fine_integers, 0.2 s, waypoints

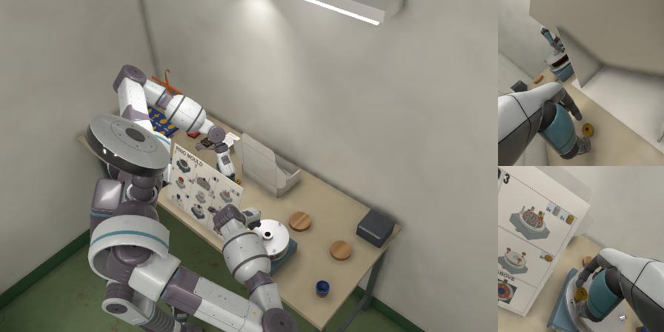R 402 127 936, 0 2 -100, 77 64 1, 15, tips 13 33 153, 32 82 155, 9 55 83. L 315 476 845, 0 0 -100, -42 91 0, 25, tips 21 -26 153, 22 -89 155, 9 -54 93. Base. Camera 388 -939 2440, 2 69 -72, 100 -7 -4
40183,12656,93618,-13322,-28410,-248,1479,1326,3318,15296,3177,8205,15475,901,5467,8341,31541,47640,84527,6796,-30654,-15,2509,2107,-2637,15321,2209,-8946,15498,885,-5426,9322,0,0,0

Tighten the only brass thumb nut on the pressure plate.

40239,12632,93687,-13285,-28320,-256,0,960,4992,15314,3734,6600,15289,900,5463,8675,31546,47639,84524,6724,-30644,-46,2526,2124,-2674,15322,2198,-8870,15495,881,-5380,9307,-5,6,1
